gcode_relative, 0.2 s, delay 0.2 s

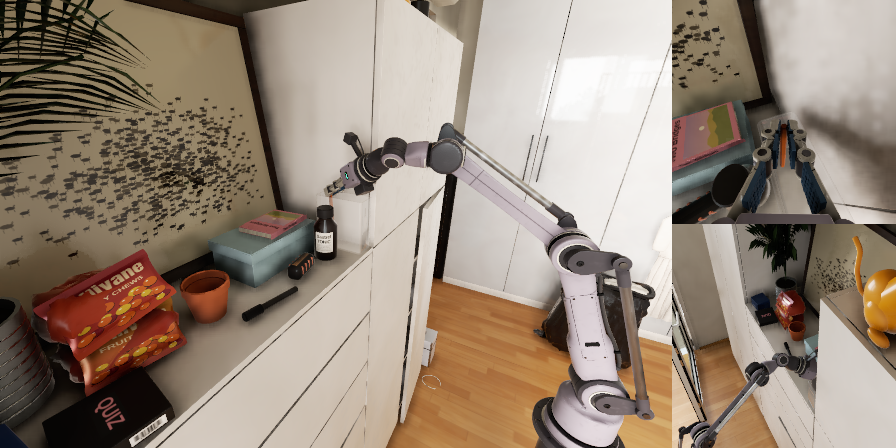R 462 -440 155, 37 -77 -51, -91 -41 -4, 9. Camera 631 328 375, -21 -90 -37, -97 23 0

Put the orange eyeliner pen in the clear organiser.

G91 G1 X0.1 Y0.0 Z0.0 A0.0 B0.0 C0.0 S23.7
